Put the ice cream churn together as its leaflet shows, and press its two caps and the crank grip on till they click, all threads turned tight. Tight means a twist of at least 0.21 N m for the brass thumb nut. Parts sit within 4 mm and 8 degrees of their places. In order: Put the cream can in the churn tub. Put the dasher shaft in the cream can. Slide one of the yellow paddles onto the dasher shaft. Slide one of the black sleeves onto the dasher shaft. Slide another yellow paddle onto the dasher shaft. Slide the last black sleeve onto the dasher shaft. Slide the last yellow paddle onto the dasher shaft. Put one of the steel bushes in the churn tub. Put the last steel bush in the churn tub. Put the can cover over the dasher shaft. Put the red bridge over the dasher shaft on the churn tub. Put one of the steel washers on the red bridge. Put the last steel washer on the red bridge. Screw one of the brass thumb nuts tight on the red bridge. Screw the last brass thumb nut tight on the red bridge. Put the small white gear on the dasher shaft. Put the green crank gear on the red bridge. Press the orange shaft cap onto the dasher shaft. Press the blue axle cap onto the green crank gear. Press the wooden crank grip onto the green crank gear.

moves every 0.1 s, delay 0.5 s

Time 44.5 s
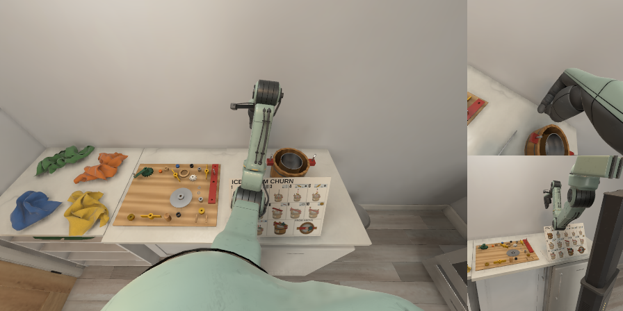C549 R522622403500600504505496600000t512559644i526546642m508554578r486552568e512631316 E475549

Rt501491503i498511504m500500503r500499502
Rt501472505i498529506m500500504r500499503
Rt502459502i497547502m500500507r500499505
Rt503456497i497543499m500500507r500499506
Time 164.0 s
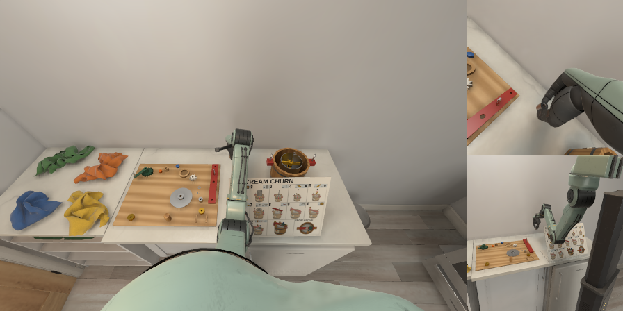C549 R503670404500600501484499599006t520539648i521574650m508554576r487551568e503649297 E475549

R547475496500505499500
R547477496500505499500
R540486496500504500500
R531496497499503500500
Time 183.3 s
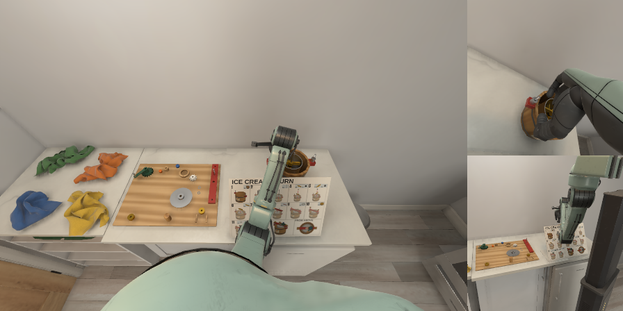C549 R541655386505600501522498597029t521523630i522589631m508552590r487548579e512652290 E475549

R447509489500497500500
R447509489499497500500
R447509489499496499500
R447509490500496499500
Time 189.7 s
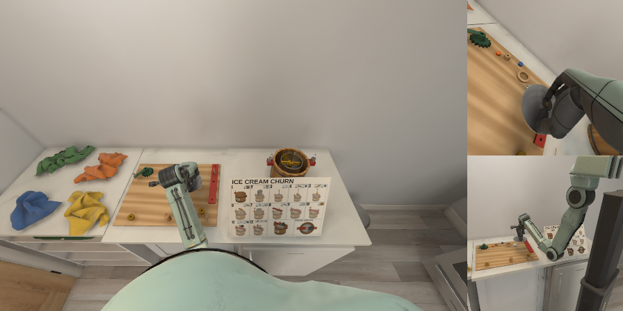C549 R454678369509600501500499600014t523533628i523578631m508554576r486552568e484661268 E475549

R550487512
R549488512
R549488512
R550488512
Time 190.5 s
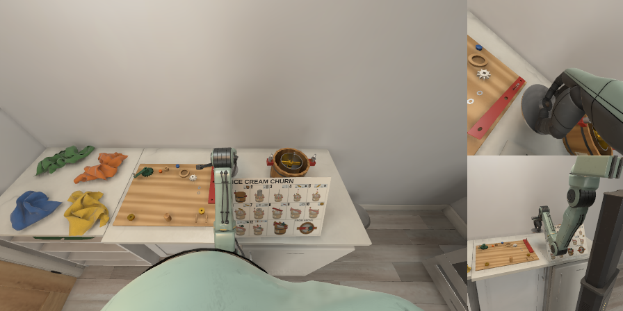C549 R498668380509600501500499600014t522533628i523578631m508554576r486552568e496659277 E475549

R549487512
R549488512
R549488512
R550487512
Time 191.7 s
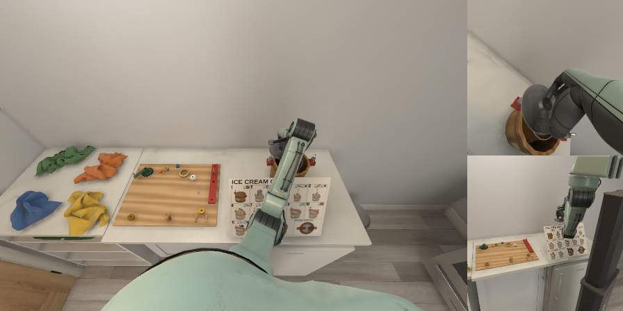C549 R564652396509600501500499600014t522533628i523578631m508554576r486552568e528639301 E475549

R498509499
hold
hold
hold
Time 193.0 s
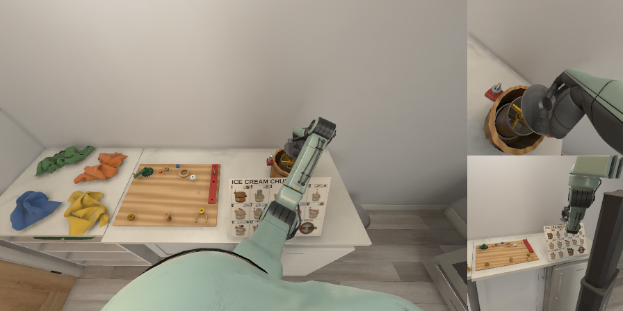C549 R577656399510599501500499600014t522533628i523578631m508554576r486552568e535635302 E475549

R500518499
R500519500
R500521499t500508497i502488494
R500519499
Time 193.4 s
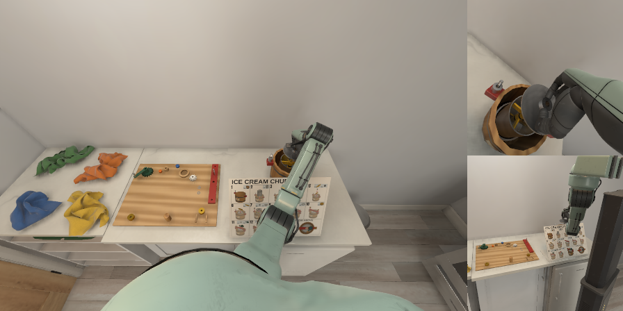C549 R577661399512599504500496600014t522533628i523578631m508554576r486552568e533638300 E475549

R500515499
R499510500
R500507500
R500507500
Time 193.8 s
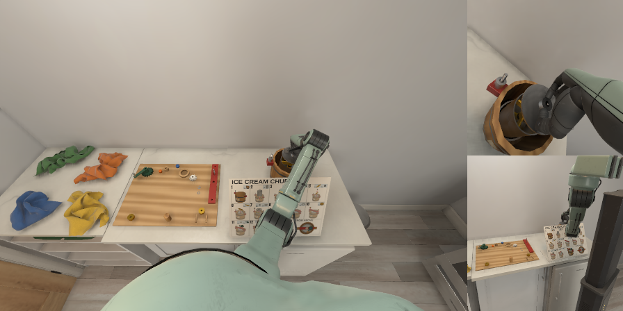C549 R577669399512599504500496600014t522533628i523578631m508554576r486552568e531640297 E475549

R500507500
hold
hold
hold
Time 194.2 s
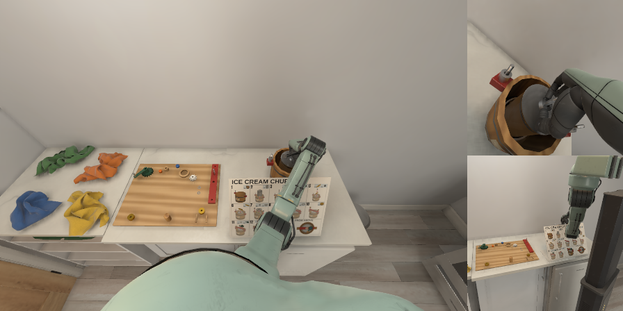C549 R577675399512599504500496600014t522533629i523578631m508554576r486552568e531642296 E475549

Rt500504498i501494497
Rt499500500i500499500
Rt500499500i500501500
R500497500
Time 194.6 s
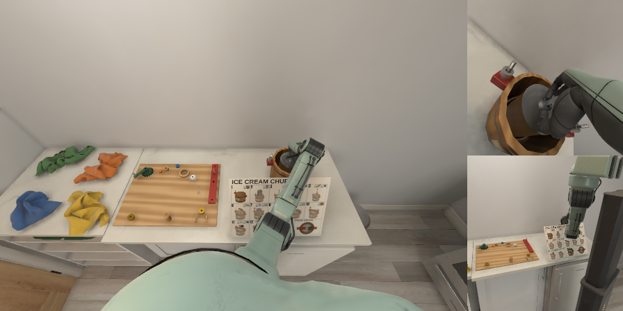C549 R577677399512599504500496600014t523533629i523579631m508554576r486552568e531642296 E475549

R500488500t500499500i500501500
R500475500t500498500
R499460499t500495500i500505500m500500501r500500501
R498450499t499492501i499508499m500499506r500498505
R492448499500503500500t499493500i499508499m500498509r500499506
R484453499499507500500m500498509r500499506
R471470497499512500500m500500507r501499506
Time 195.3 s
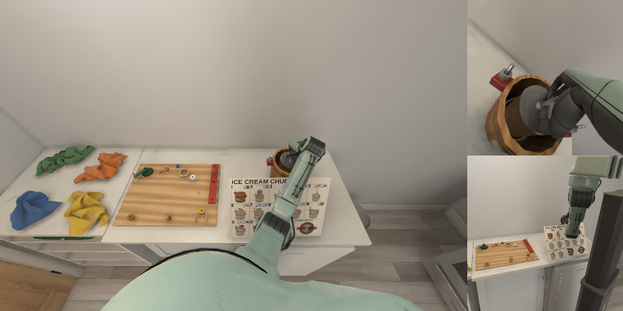C549 R577672399512599504500496600017t523531629i523580631m508554576r486552568e531641297 E475549

R461489496499517500500r501498505
R456506495499519500500r500498504
R455516495499519500500m500500501r500499502
R456523495498518500500
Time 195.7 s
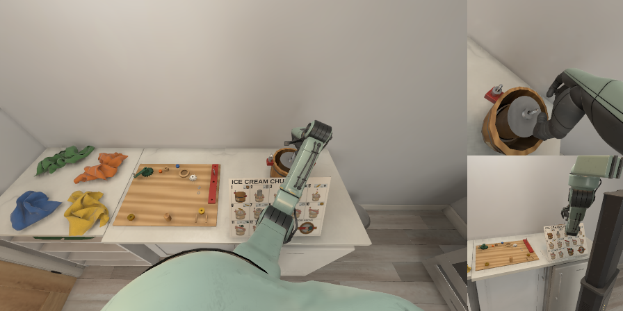C549 R574651399513599504505495600028t522523629i522589630m508552585r486551574e531637302 E475549

R456525496498518499500
R456525495499519499500
R456524495499519500500
R456524495499518500500
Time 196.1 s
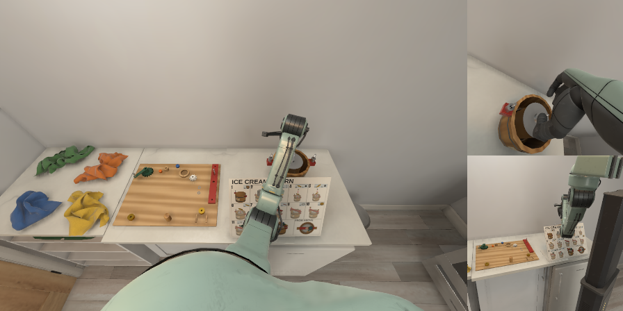C549 R556651396513599500532495595029t522523629i522589630m508552589r486548579e518643300 E475549

R457524495499518499500
R458524495499518499500
R458524496499518500500
R457524496499518500500
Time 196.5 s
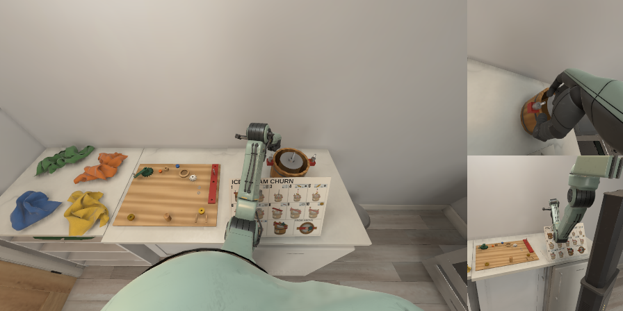C549 R537661394513599495557497582029t522523629i522589630m508552589r487548580e504649296 E475549

R457524495499519500500
R457524495499519501500
R458523496499518501500
R458523495499518501500
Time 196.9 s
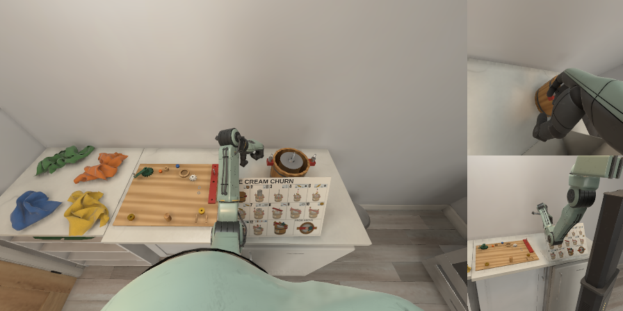C549 R518672392512599491578497563029t522523629i522589630m508552589r487548580e493650295 E475549

R458523495499518501500
R457523495499518501500
R459523496499518501500
R464525496499516501500
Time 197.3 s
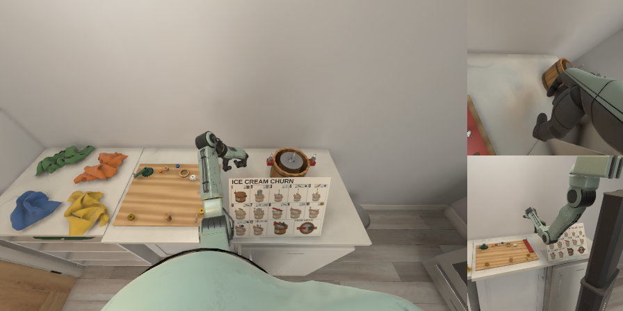C549 R499683389508599487592497538029t522523629i522589630m508552589r487548580e484647299 E475549

R472525497499512501500
R485521498500507501500
R496515499
R500509499
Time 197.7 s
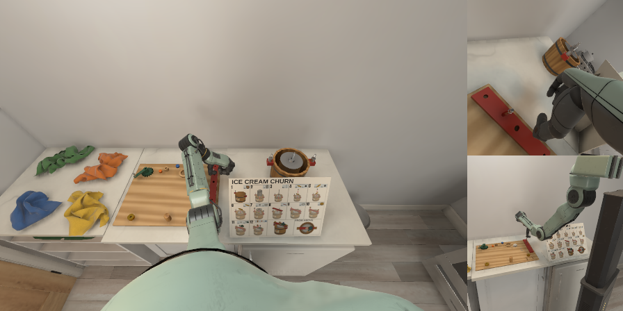C549 R480693387504599484599498511029t522523629i522589630m508552589r487548580e474639307 E475549

hold
hold
hold
hold
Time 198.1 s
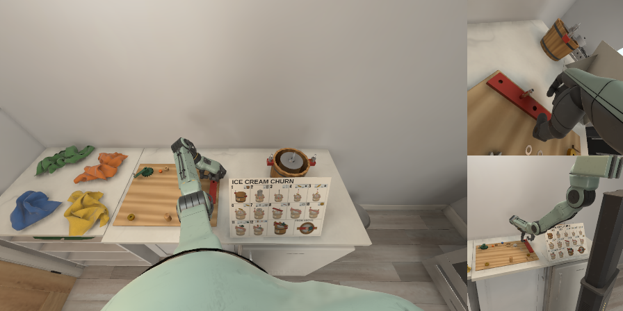C549 R473703386502599483600498499029t522523629i522589630m508552589r487548580e470633311 E475549

R500506500
R500513500
R500517500
R500517501
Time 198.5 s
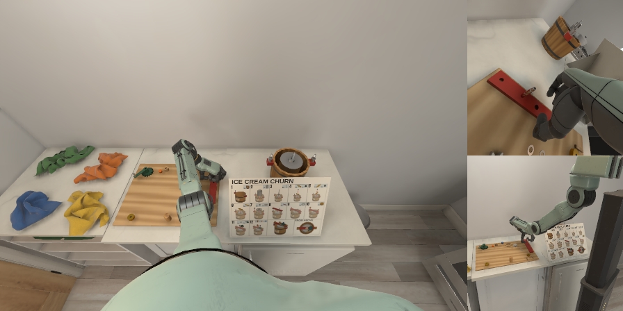C549 R473704386501599484600499499029t522523629i522589630m508552589r487548580e470633311 E475549

R500515500
R500510500500500500500
R500505500
hold
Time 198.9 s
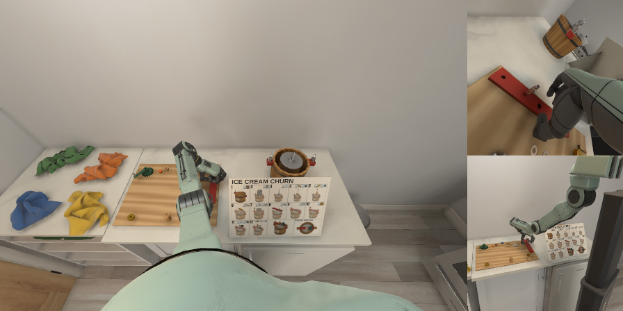C549 R473708386501599483600499499029t522523629i522589630m508552589r487548580e469631313 E475549

hold
hold
Rt500503500i500497500
R500501500t500505500i500495500
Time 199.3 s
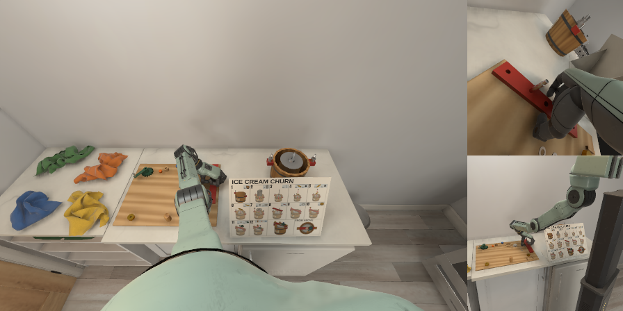C549 R473713386501599483600498499029t522523629i522589630m508552589r487548580e469628315 E475549

Rt500504500
Rt500504500i500495500
Rt500503500i500495501
Rt500503500i500500501
Rt500499499i500499499
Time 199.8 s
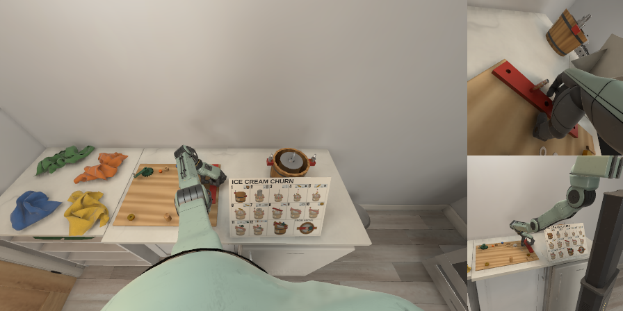C549 R473713386501599483600499499025t522525629i522587630m508552589r487548580e469628315 E475549

Rt501504498i501495497m500500498r500500498
Rt501508497i502490496m500500496r500500496
Rt501509498i502490497
R500498500t501510498i502489497m500500496r500500496
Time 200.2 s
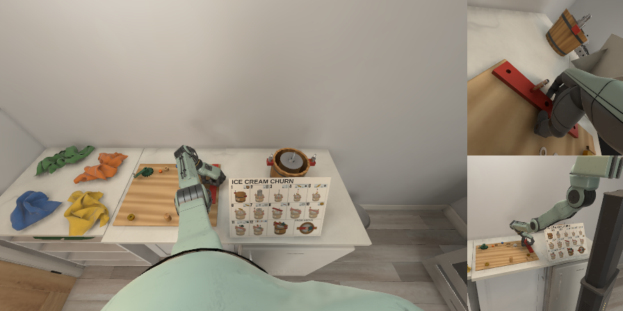C549 R473713386501599483600499499020t522529629i523583631m508552589r487548580e469628315 E475549

R499488500t501510497m500500496r500500497
R496477499500498500500i501489496m500500496r500500497
R483474494500492500500t500511496m500500496r500501497
R470478487500487500500
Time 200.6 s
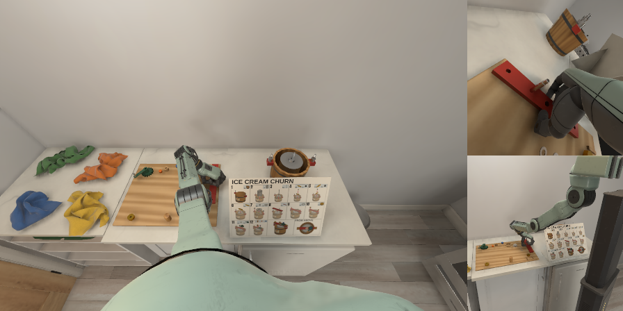C549 R473714386501599483600499499018t522530628i523582630m508552586r487548576e469628315 E475549

R461486483500484499500m500500496r500501497
R457494482500482499500
R456498483500482500500m500501498r500501497
R456499483500482500500
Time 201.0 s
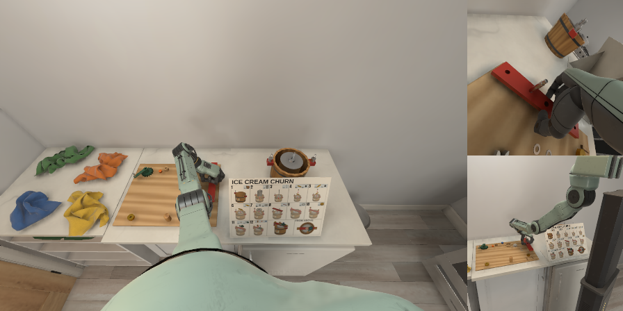C549 R469706385502599483600499505018t523530629i523581630m508553581r487549572e468634309 E475549

R457499483500481500500
R458500482500482501500m500501499r500501499
R462507485500484501500
R469515488500487500500
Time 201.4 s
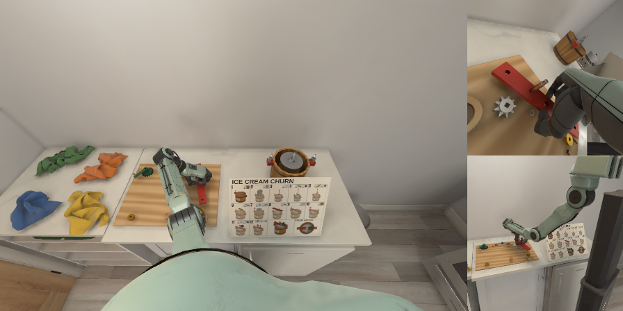C549 R452702377507599485595498530018t522530629i523581630m508553577r487550569e463641298 E475549

R483518493500493500500
R494516498500497501500
R500509500
hold
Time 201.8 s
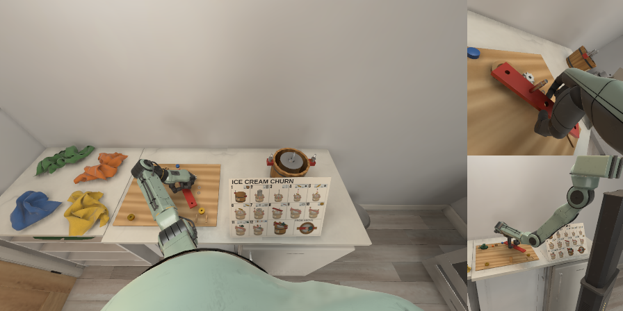C549 R433704370511599487584498555019t522530629i523581630m508554576r487551567e457644290 E475549

hold
hold
R500503500
R500506500
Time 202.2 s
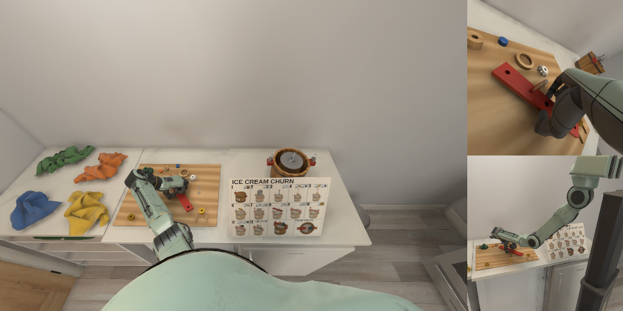C549 R429711368512599488579498561019t522530629i523581630m508554576r487551567e456645288 E475549

R500506500
R500504500
R500502500
hold
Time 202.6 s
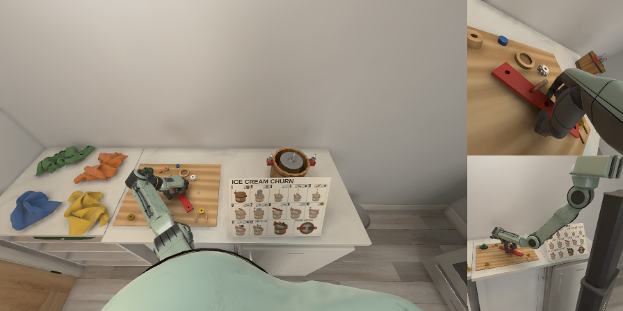C549 R429711368511599488579498561019t522530629i523581630m508554576r487551567e456645288 E475549

hold
R500501500t501505498i501494498
R500500500t501500500i500499500
Rt500499500i500501500
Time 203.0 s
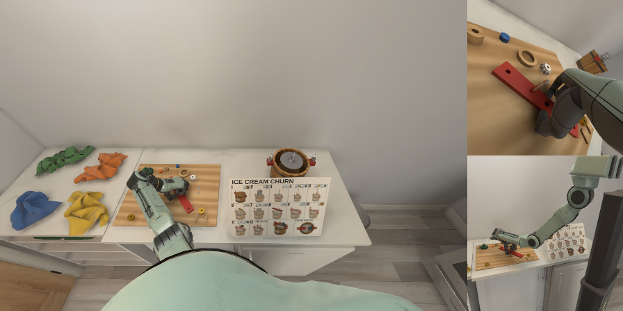C549 R429713369511599488579498561019t522530629i523582630m508554576r487551567e455644289 E475549

R500498500
R500489500t500499500i500501500
R500477500500499500500t500498500
R500469499500494500500t499495500i499505500m500499502r500499502
R500469499499488500500t499495500i499506500m500499507r500498506
R500475500499484499500t500497500r500497508
R500482500500482499500m500500507r500498508
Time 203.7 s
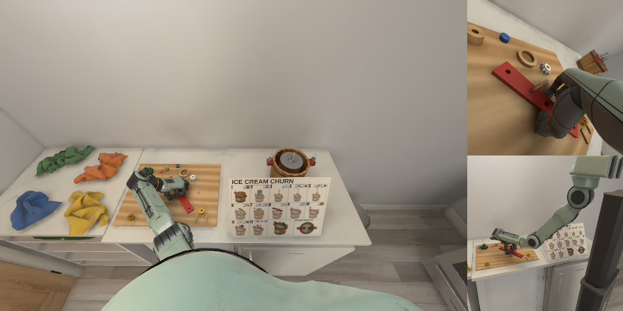C549 R429713368511599488579498561021t522529629i523583631m508554576r487551567e456645288 E475549

R500489500500482500500m500500507r500500506
R499492500500482500500m500499506
R499495500500482500500r500500502
R500497500500482500500
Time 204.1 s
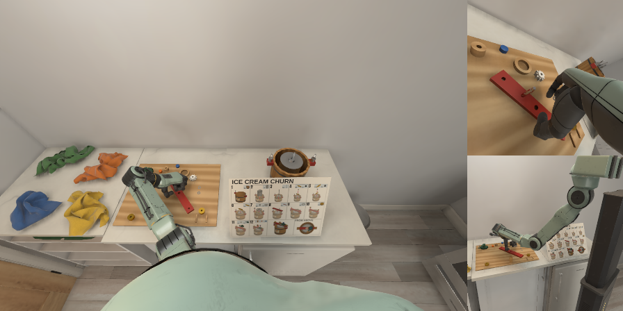C549 R428700369512599489571499570028t521524629i522589631m508553580r487549571e459648284 E475549

R500497500500482500500r500500501
R499498500500482500500
R500499500500482500500
R500498500500482501500
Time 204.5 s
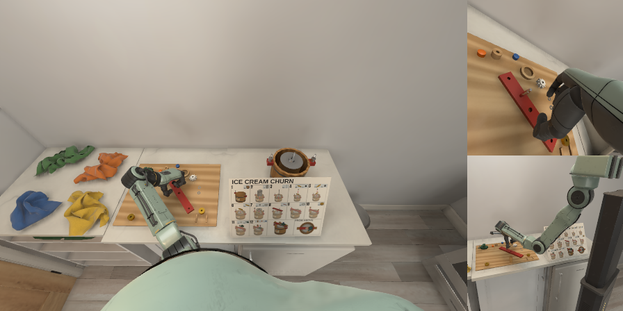C549 R428695369515599493549499587029t522523629i522590631m508552589r487549579e464653279 E475549

R500498499500482501500
R500498499501482500500
R500499500501482500500
R500499500500482501500
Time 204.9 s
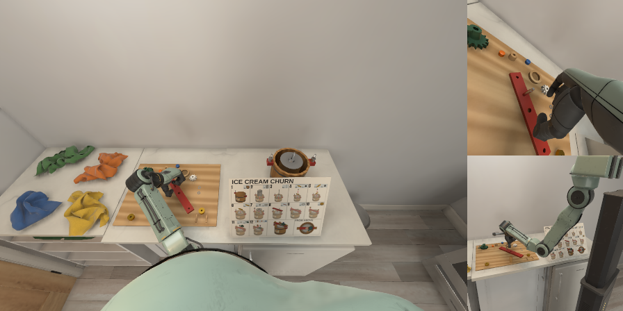C549 R428694369517598497523499597029t522523629i522590631m508552589r487548580e469656274 E475549

R500499500500482501500
R500499500500482500500
R500499500500482500500
R500498500500482501500
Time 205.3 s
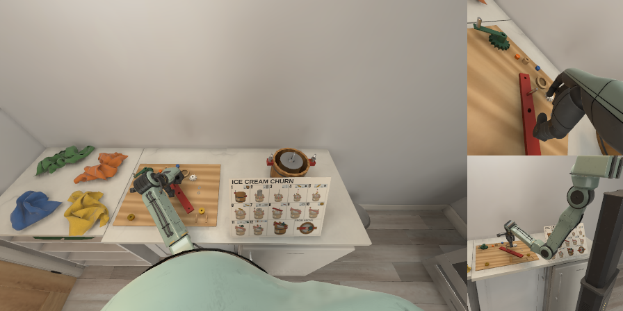C549 R428693369517598502495498600029t522523629i522590631m508552589r487549580e474659270 E475549

R500498500500482501500
R500499500500482500500
R500499500500482500500
R501499500499482500500
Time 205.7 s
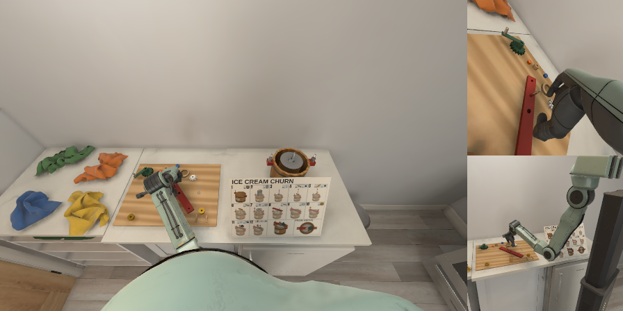C549 R428693369516598507468499595029t522523629i522590631m508552589r487549580e478660269 E475549

R501498500499482500500
R500498500500482501500
R500498500500482501500
R500498500500482500500
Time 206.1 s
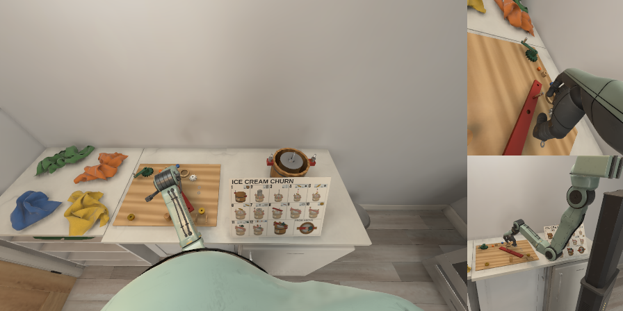C549 R428692369513598511443498582029t522523629i522590631m508552589r487549580e481660269 E475549

R500499501500482500500
R500499501499482500500
R500498500499482500500
R501498501500482500500
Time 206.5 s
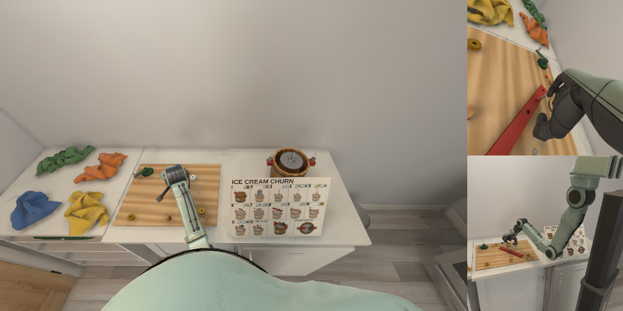C549 R428691369510598514422498563029t522523629i522590631m508552589r487549580e482660271 E475549

R501499500500482500500
R500499500499482500500
R500498501499482500500
R500498501499482500500
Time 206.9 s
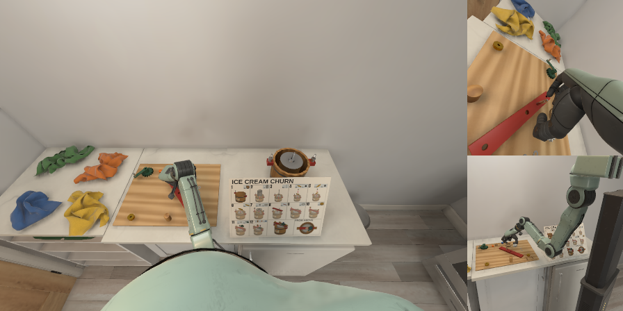C549 R427690370506598517408499539029t522523629i522590631m508552589r487549580e483658277 E475549

R501499501499482500500
R500498501500482500500
R500498500500482500500
R500500500499482500500
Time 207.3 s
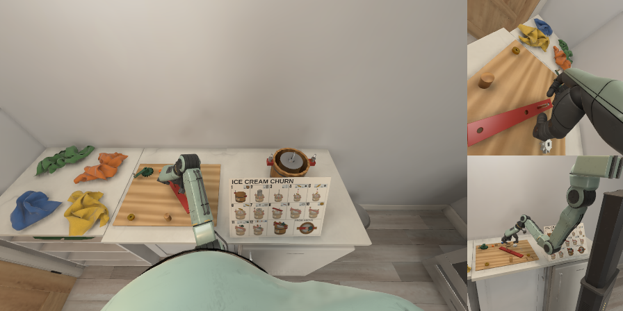C549 R427690370501598517401499511029t522523629i522590631m508552589r487549580e482655283 E475549

R500502501499482500500
R500504501500482500500
R501507501500482500500
R501512501499483500500
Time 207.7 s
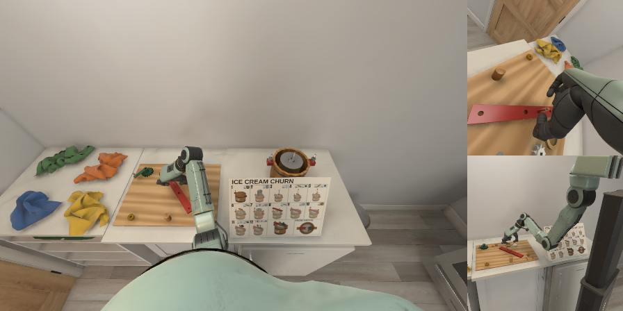C549 R427689370496598517401499483029t522523629i522590631m508552589r487549580e481651291 E475549

R500521501499486500500
R500527500500489500500
R500524500
R500517500
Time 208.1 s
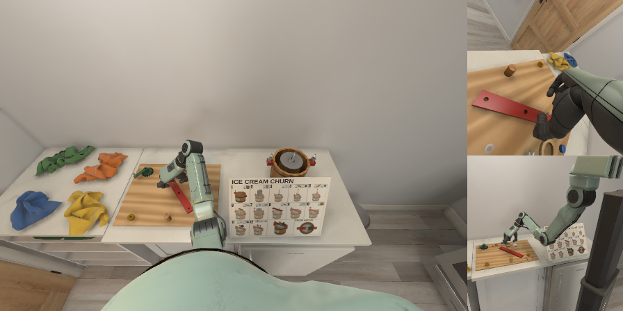C549 R427691370491598515410499457029t522523629i522590631m508552589r487549580e480646298 E475549

R500509499
R500503499500500500500
hold
hold
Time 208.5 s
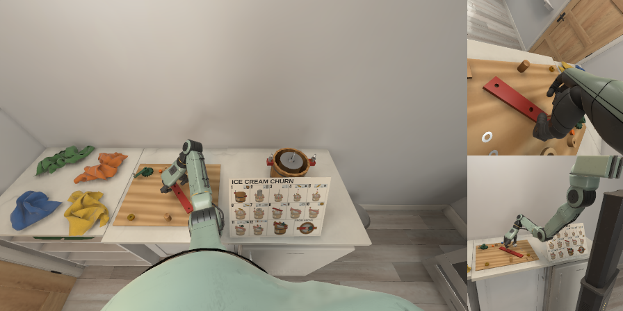C549 R427700370488599512420498440029t522523629i522590631m508552589r487549580e478642303 E475549

hold
R500506500
R500513500500499500500
R501517500
